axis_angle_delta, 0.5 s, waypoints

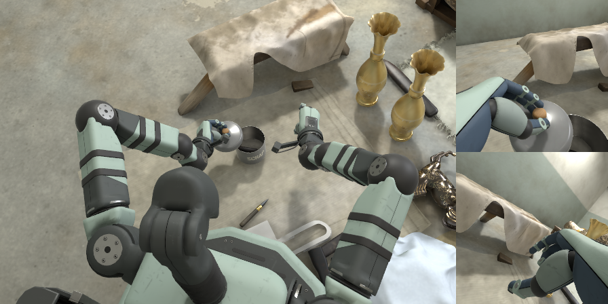R 623 4 197, 40 36 -84, 90 5 44, 34, tips 12 7 105, 12 72 106, 5 36 62, -8 34 55. L 550 210 152, 56 -42 -72, -64 -77 -5, 14, tips 12 -22 105, 21 -49 105, 6 -50 105, -8 -35 49. Camera -77 -193 1353, 41 27 -87, 35 -93 -12

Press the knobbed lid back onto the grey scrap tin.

right position: 0.2 -0.7 0.1; rotation: 0.30 -0.95 -0.13 1.5; thumb: 0.0 0.0 0.0; index: 0.0 -0.1 0.0; middle: 0.0 0.0 -0.1; ring: 0.0 0.0 0.0
left position: 0.0 0.0 0.0; gripper: 0.0; thumb: 0.2 -0.6 -0.1; index: -0.1 0.3 -0.1; middle: 0.0 0.3 -0.1; ring: 0.0 0.0 0.1
